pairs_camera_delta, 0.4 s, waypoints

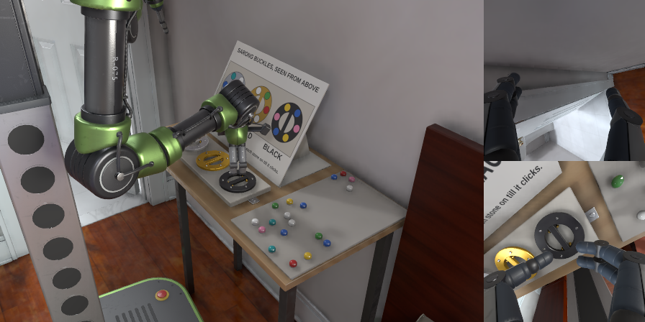R -14 16 1227, 1 84 55, 9 55 -83, 31, tips 0 -24 130, 12 24 131, -12 24 131. L -299 -568 1790, 9 15 98, 16 97 -16, 126, tips 0 75 145, 12 -74 147, -12 -74 147. Base. Camera 749, -1 -84 -54

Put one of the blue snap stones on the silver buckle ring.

R: position x=+85 y=+79 z=-119 rotation rx=-0.6 ry=-6.8 rz=-4.3 grip=-8 thumb thumb_x=+0 thumb_y=+5 thumb_z=-1 index index_x=+0 index_y=-4 index_z=-1 middle middle_x=+0 middle_y=-5 middle_z=+0 | L: position x=+0 y=+0 z=+0 rotation rx=+0.1 ry=+0.0 rz=+0.0 | base forward=+0 left=+0 turn_left=+0.0
